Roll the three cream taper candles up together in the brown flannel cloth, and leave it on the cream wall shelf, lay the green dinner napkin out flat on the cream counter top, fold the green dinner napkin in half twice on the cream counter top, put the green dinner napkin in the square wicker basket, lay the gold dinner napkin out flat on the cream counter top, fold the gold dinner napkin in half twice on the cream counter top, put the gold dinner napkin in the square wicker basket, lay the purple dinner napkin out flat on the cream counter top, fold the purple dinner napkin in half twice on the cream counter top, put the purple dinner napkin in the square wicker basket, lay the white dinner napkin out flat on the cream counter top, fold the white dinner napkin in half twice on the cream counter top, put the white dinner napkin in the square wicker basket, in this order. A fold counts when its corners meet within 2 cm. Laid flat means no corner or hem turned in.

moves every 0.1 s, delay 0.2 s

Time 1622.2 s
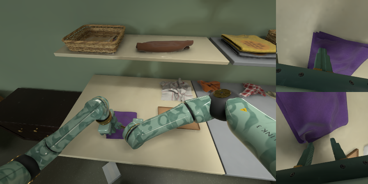C546 R497645319505587550510450586044e559566298 L463646314514599499503500600000e404608268 E506546

L500506501e504504495
hold
L500501500
hold
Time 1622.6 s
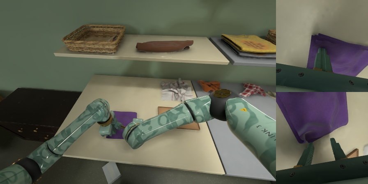C546 R497645319505587550510450586044e559566298 L463649314514599499503500600000e405610266 E506546

hold
L499501500
L498501500
L497501500
L496501499
L495501499
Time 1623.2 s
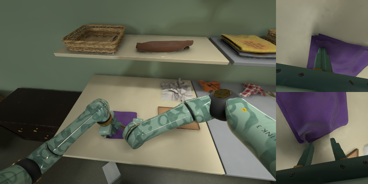C546 R497645319505587550510450586044e559566298 L463649314514599499503500600000e405610265 E506546

L495501500
L495501500
hold
L498501500
